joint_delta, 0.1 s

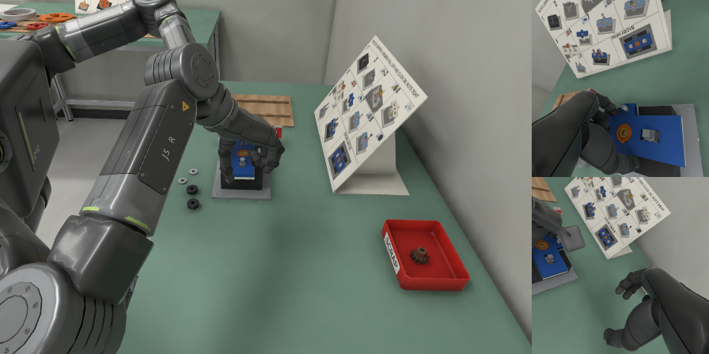R joints 95 56 -61 117 76 -88 41, 482 -210 187, 0 0 -100, 96 28 0, 56, tips 15 12 125, 24 82 125, 6 82 125, -10 40 66, -21 39 59. L joints 114 14 -105 101 69 -87 108, 515 14 73, -1 0 -100, -94 -34 1, 47, tips 16 -6 125, 15 -90 126, 6 -45 63, -10 -43 56, -22 -42 51. Torso joints 213. Base. Camera 378 -688 557, 22 76 -62, 97 -24 4

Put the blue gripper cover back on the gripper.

R500500500500500500500501t500500500i500500500m500500500r500500500l500500500 L499500500500500501500503t500502500i500498500m500500500r500500500l500500500 B500500500
